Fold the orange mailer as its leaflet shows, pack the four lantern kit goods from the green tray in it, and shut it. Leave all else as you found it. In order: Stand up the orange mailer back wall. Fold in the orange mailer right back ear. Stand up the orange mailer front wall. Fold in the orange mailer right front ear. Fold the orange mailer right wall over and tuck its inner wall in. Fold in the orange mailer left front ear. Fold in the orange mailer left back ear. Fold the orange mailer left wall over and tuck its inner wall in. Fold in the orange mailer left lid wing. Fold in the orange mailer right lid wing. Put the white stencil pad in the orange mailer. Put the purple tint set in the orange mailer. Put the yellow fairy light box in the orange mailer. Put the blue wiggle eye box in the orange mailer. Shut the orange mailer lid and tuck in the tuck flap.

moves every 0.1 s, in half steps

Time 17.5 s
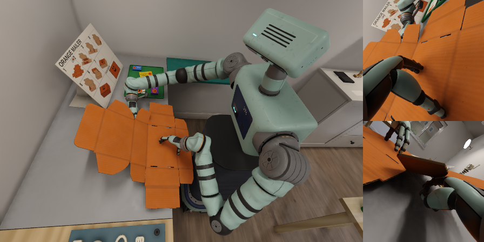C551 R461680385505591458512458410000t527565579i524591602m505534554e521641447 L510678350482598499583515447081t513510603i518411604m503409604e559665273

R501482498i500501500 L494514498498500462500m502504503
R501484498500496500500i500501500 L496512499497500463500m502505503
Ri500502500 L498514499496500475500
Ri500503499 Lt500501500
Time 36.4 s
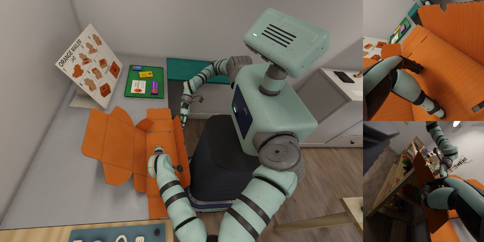C551 R525675386491593464475463410000t527565580i524592602m505534553e575644481 L498678333499600503518503402081t512511603i518411604m503410605e536621247

R500500500
hold
Lm500503502
hold
Lt501496501
R501498498
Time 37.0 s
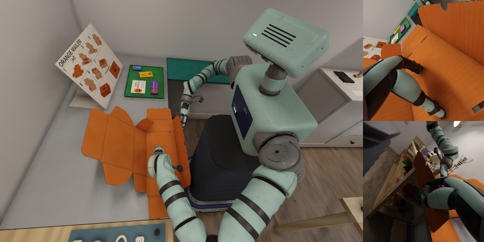C551 R525675386492593465475464410000t527565580i524592602m505534553e576644481 L498678333499600503518503402081t513511603i518411604m503410605e536621247

Lm500503502
hold
hold
R489512539501506498500e520482514
R475526576503510500500e533462526 Lm500503502
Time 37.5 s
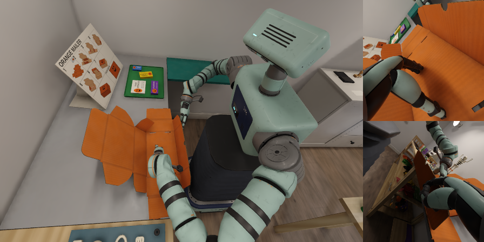C551 R524676390492593465473464411000t527565580i524592602m505534553e578642483 L498678333499600503518503402081t513511603i518411604m503410605e536621247

R467526577503508502500 Lt500495501
R460516560506502502500
R449500527506490502500
R439486496504480501500
